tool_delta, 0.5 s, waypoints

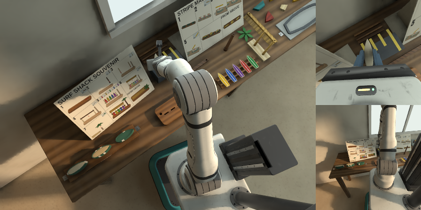R -10 1030 544, -11 83 54, 98 1 19, 26. Base. Camera 1184, -1 96 30, 100 1 0

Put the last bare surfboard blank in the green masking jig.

R379402441468495553497 B500500500
